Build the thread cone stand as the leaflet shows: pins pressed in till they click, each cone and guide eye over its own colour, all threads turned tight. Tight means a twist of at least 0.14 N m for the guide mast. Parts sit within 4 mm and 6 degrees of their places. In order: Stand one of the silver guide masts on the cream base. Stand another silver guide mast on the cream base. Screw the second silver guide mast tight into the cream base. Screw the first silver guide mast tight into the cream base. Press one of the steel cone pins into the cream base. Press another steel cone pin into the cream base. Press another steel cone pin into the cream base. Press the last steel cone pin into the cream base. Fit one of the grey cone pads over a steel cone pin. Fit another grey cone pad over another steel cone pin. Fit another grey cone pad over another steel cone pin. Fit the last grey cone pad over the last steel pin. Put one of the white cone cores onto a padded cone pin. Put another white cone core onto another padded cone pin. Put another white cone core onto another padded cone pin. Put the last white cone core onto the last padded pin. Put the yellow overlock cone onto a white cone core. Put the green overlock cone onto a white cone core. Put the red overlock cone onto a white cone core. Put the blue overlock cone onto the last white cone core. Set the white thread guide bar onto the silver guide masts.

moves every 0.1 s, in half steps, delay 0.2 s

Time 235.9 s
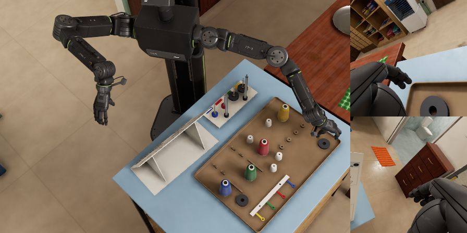C558 R391850478500600500471500404081t513490603i518589604m503590605r489590602l476588586e347799558 L632924476500600500400500509069t513501605i520421606m506420605r492466555l482467550e574844536

L500538500
L498560499
L500568500
L500562500
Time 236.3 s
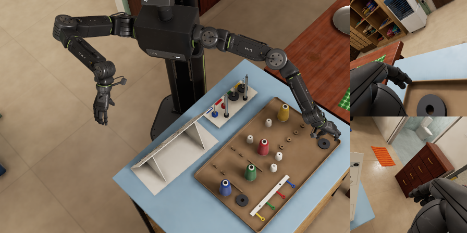C558 R391850478500600500471500404081t513490603i518589604m503590605r489590602l476588586e347799558 L632930476500600500400500510069t513501605i520421606m506420605r492466555l482467550e572848533

L499548502
L497528501
hold
hold
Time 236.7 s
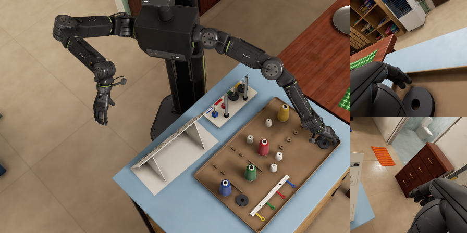C558 R391850478500600500471500404081t513490603i518589604m503590605r489590602l476588586e347799558 L633940475500600500400500510069t513501605i520421606m506420605r492466555l482467550e568856528

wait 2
Lt500497500i499501500m500503500
Lt500495500i499503500m500505500
hold
Lt500495500i500503499m500505500
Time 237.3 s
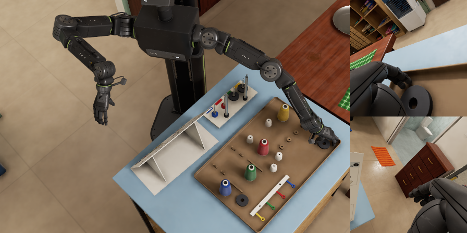C558 R391850478500600500471500404081t513490603i518589604m503590605r489590602l476588586e348799558 L633940475500600500400500509067t513500605i520421606m505420605r492466555l482467550e568856528

L497498503t500495500i500503500
Lt500495500i500504500m500505501
Lt500496500i500505500m500506500
Lt500496500
Lt500496500i500504500m500505500
